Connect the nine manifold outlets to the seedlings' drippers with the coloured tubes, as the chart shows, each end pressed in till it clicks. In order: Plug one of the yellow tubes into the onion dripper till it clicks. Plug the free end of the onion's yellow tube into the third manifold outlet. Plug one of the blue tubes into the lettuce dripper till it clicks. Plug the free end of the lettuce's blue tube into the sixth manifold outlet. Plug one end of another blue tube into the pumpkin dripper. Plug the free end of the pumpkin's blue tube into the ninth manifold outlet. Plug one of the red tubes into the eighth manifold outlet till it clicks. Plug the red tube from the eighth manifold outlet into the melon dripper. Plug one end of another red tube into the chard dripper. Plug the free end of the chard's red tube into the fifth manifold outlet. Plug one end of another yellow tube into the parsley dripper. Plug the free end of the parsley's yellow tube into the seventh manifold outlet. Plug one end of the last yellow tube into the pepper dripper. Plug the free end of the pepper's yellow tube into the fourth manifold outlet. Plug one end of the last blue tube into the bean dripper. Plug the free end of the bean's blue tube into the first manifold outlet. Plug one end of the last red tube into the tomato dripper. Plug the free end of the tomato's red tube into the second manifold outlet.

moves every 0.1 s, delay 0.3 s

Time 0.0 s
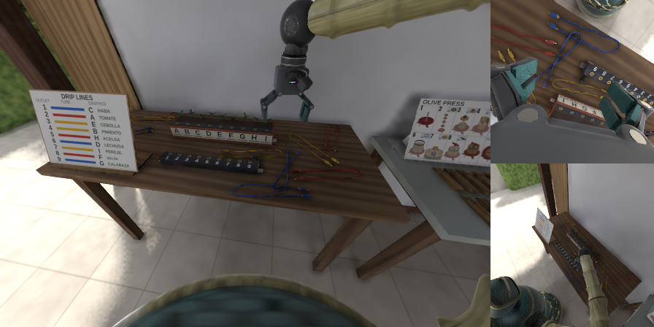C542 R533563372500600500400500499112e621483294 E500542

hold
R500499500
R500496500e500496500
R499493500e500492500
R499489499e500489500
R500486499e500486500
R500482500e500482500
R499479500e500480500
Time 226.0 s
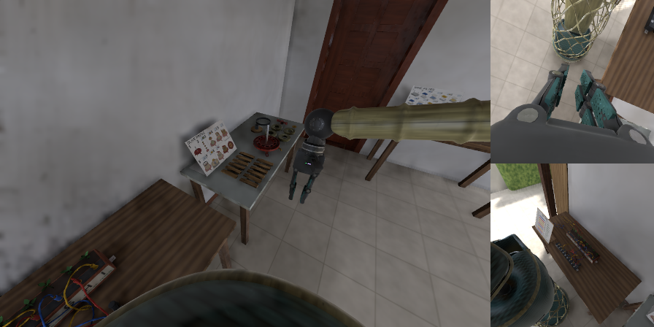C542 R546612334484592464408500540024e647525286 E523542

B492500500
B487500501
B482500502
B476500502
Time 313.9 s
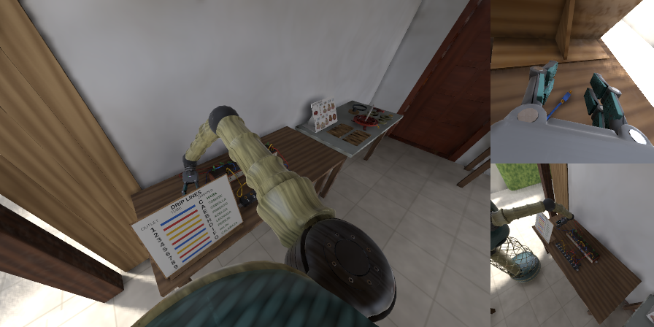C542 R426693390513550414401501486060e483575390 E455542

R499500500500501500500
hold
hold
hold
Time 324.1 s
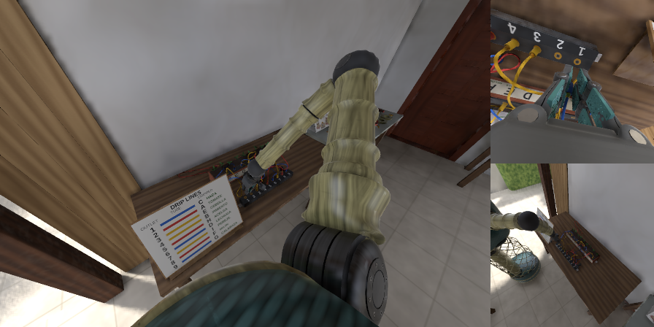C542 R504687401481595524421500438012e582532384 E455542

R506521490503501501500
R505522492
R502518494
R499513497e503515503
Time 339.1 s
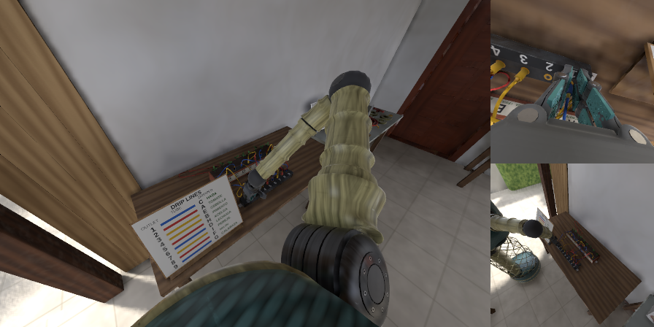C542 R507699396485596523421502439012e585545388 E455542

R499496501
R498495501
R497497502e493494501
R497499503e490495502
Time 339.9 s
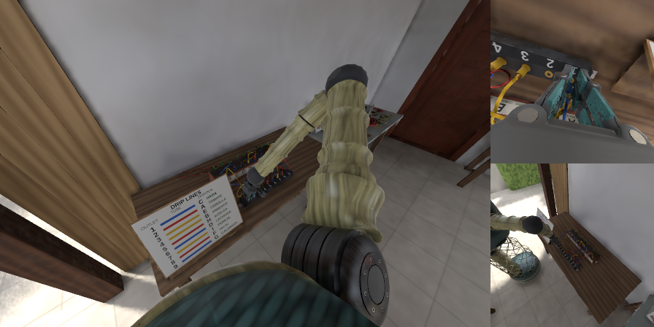C542 R506697397485597521421502439012e580541388 E455542

hold
hold
R499501499
R499502499
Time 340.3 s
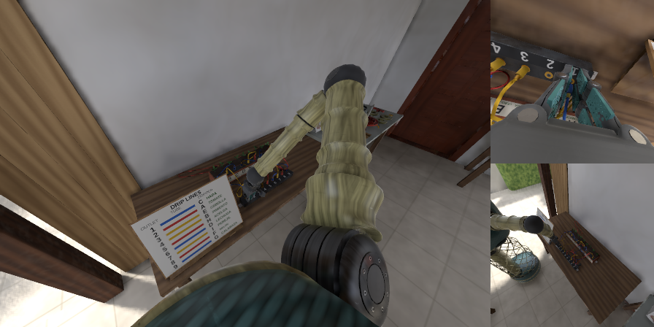C542 R506698397486597520421502439012e579542389 E455542

R499503499
R500503499
R500503499
hold
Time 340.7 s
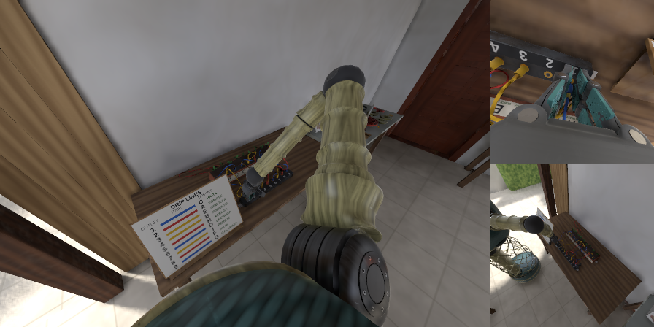C542 R505699397486597520421502439012e579542389 E455542

hold
R500500499
R500498499e495494500
R501497499500500500500e498495499
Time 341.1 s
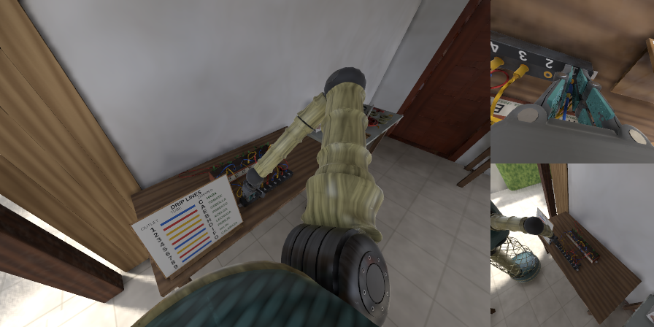C542 R505699397486597521421502439012e581543389 E455542

hold
R500500499
R500502500
R500503500
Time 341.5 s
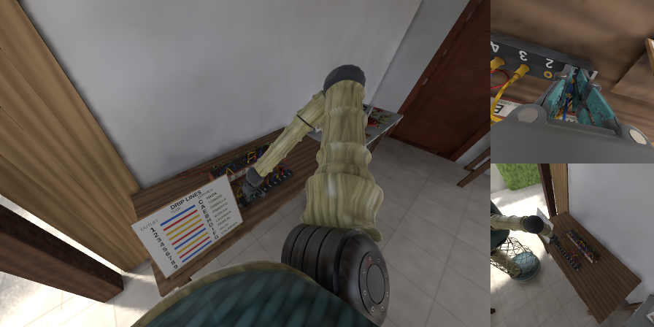C542 R506698397486597521421502439012e580541388 E455542

R500503499
R500502499
hold
hold
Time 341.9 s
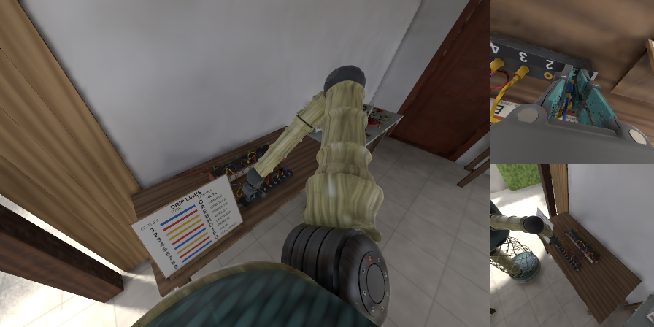C542 R506699397486597521421501439012e580542389 E455542

R500502499
R500504499499500499500
R500505499496500497500
R499506499494500496500
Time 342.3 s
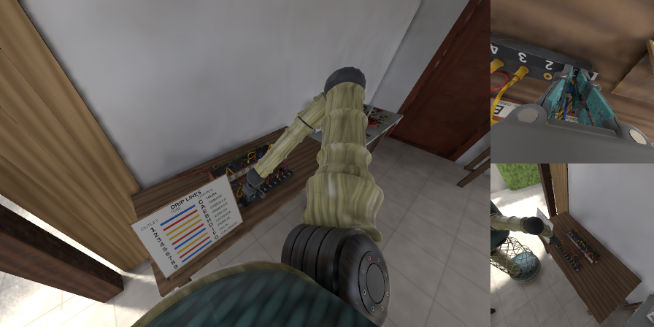C542 R506699397486597521421502439012e580543389 E455542

R499508499494500495500
R499510499494500496500
R500510499496500497500
R500510498
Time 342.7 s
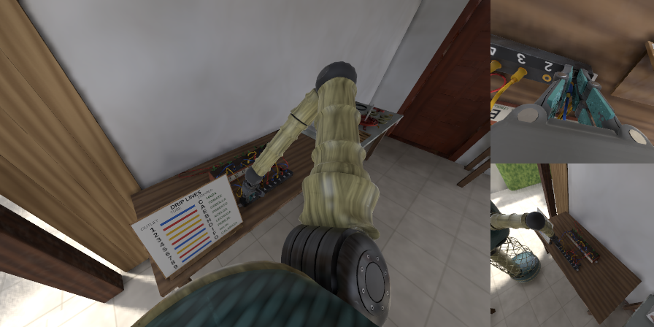C542 R506700397489598516421502439012e573540390 E455542

hold
hold
hold
hold
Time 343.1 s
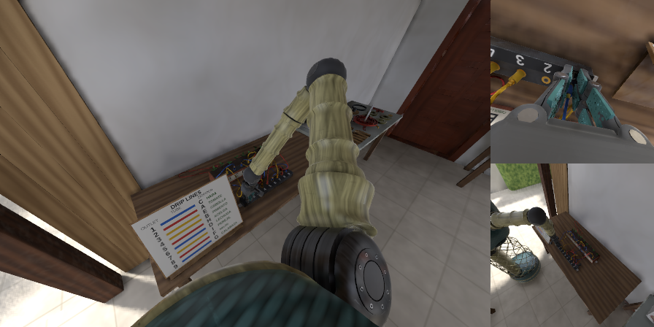C542 R505702398492599514421503439012e565538392 E455542

R499502499
R500498499
R499497498
R499497498
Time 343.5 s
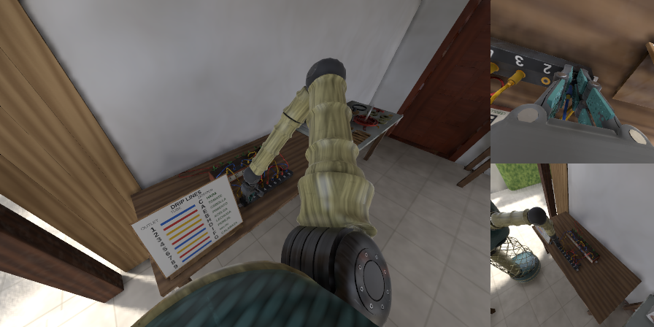C542 R506702397492599514421502439012e565538392 E455542

hold
hold
R499497498500499501512
hold
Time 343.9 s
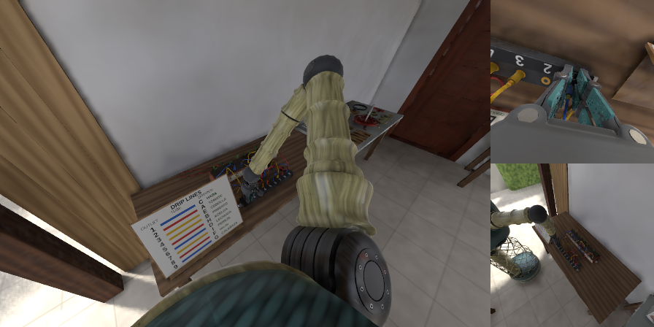C542 R506702397493599512421502439012e562536392 E455542

R499497498500500500500
R500499499
R500498500499500500500
R501494499499500501500
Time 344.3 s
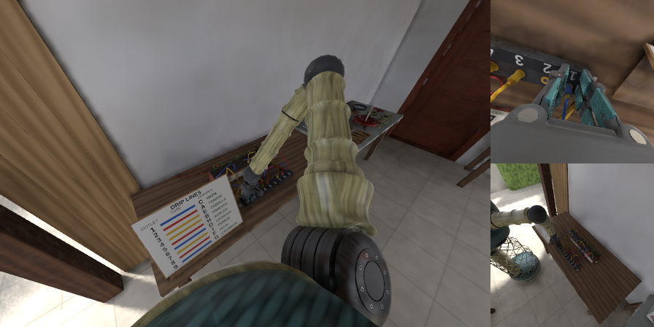C542 R506701397492599512421502439024e563536392 E455542

R502486497e501485494
R504476494e500474490
R504468492e498465486
R505464492500500500500e496461483
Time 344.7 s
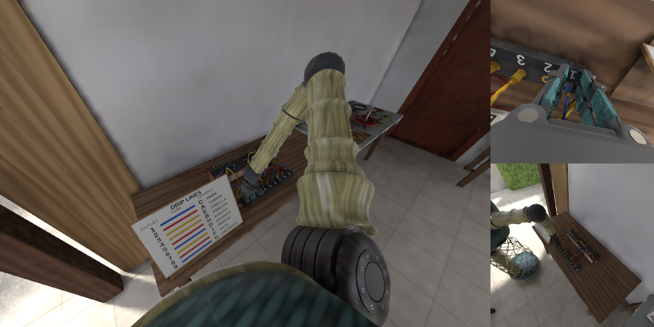C542 R506700396492599511421500439024e562534391 E455542

R505462492
R505460492499499499500
R504463494498498498510e464449474
R500468499497497498500e455455476
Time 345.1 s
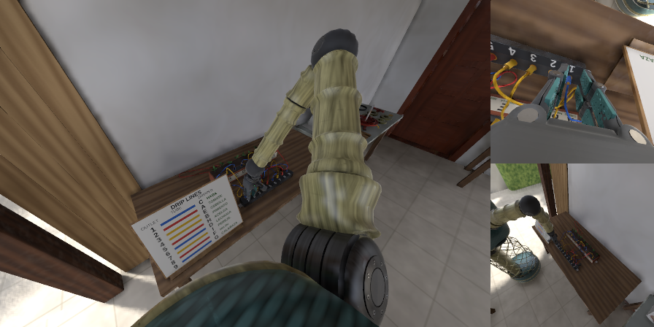C542 R508686394491599512421500439024e563521385 E455542

R497473503498496497500e466466480
R495474507497495496500e505483486
R495474511495493496500e543500492
R494473513494492495500e553509496
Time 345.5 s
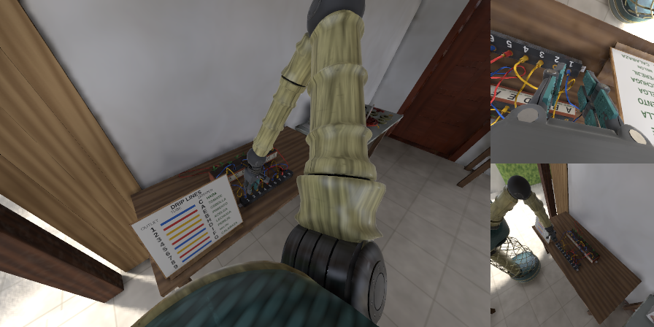C542 R509670393493599509423500436034e552501375 E455542

R489467517493489493500e542512499
R482459522492486490500e526510501
R476457528491484488500
R473461532491483487500
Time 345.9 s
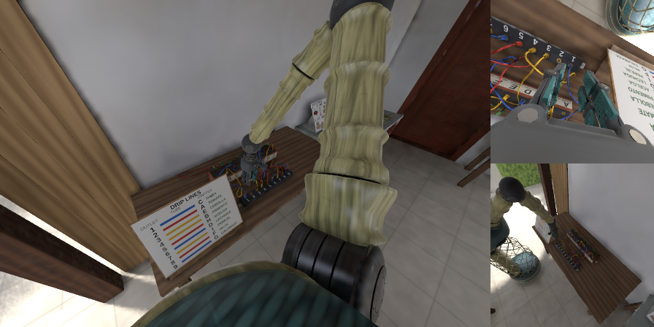C542 R506658397499600501430500428034e561498370 E455542

R469471538492482486500e459510518
R466484543493482486500e444515522
R465495547494483486500e433518522
R464499548495484485500e428521520
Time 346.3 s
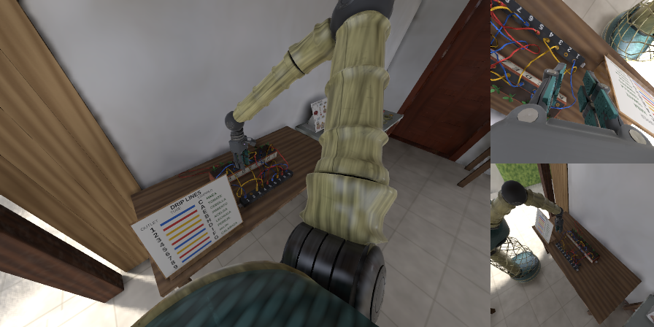C542 R497641410517598490450500413034e564501372 E455542

R463499546497483485500e427524516
R462499545498483485500e427526511
R462501544499483485500e426530507
R462504545500482485500e427534503
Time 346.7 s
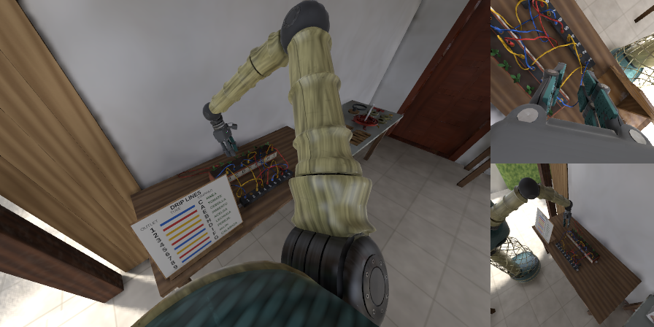C542 R482638430540591488473499404034e538508380 E455542

R465514542501481484500e430541501
R469528536502481483500
R474541529504481483500
R478549523505481484500
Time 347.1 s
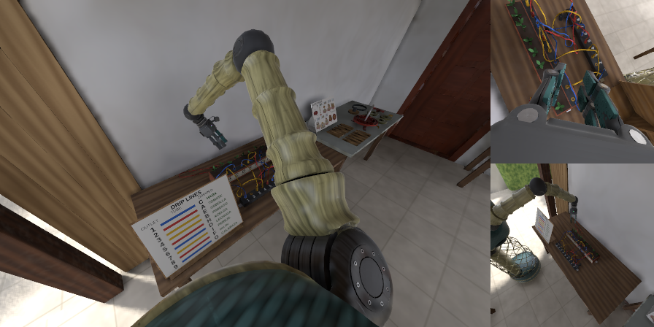C542 R466639450561579498499499400034e507521384 E455542

R482552518506481485500e454554494
R484553516506481486500
R486551515507483487500
R486548513507484488500
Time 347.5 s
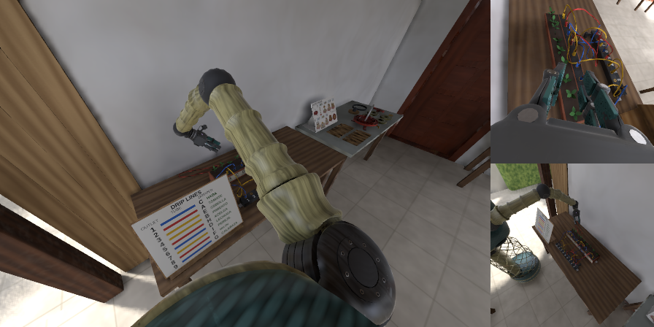C542 R455657462576562519525499403034e480543383 E455542

R488544510506486490500
R492542507505490493500e485546491
R496534504504493496500e492536494
R499524502e495525497
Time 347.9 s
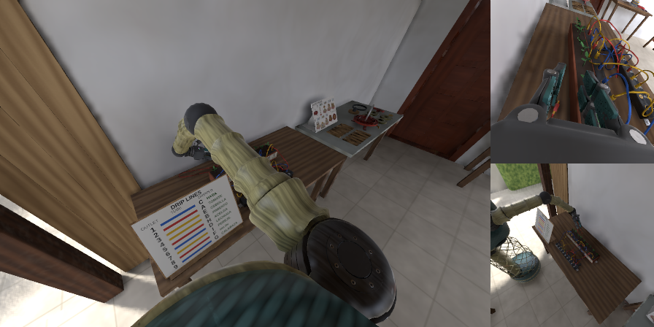C542 R449678468579545541547499412034e464567379 E455542

R500512501e500511499
R501506499501499500500
R500500500
hold
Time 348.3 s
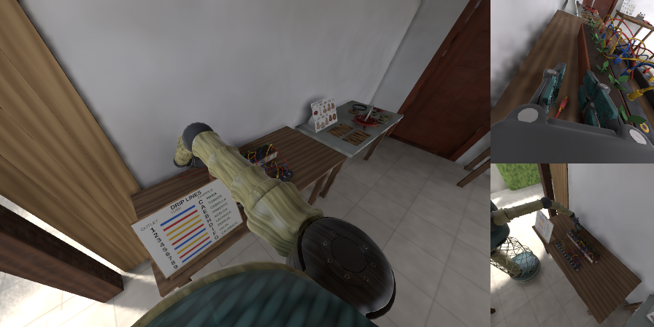C542 R447691469578539549553499416034e459583376 E455542

hold
hold
R500499500
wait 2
R501501500
R501508500
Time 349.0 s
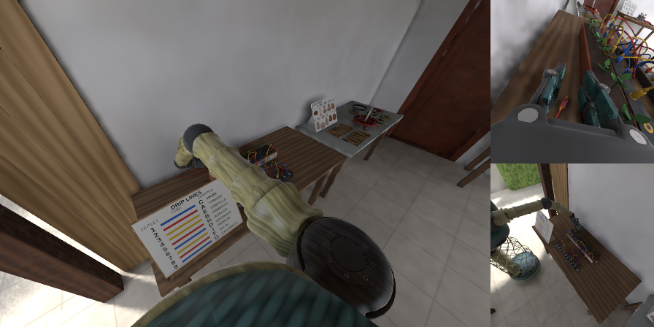C542 R447691470577539550554500416034e459585376 E455542

R501517499500501500500
R501525498500502500500
R502529499
R501526499500501500500
R501520499
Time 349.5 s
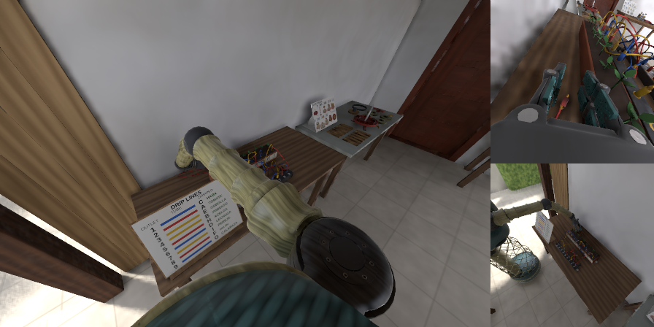C542 R447695470578539549554500416034e459589376 E455542

R500513499
R500507500
R500503500
hold
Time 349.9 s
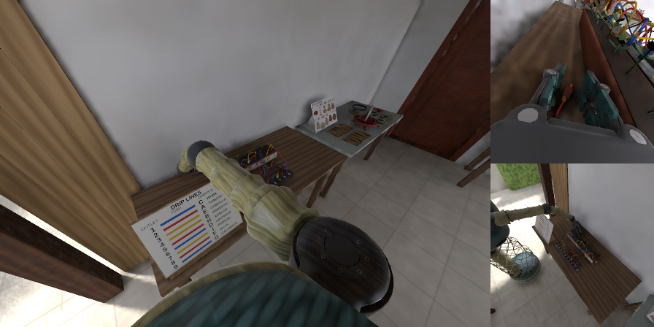C542 R448706469579539547552500414034e460603373 E455542

hold
R498500500
R497500500
hold
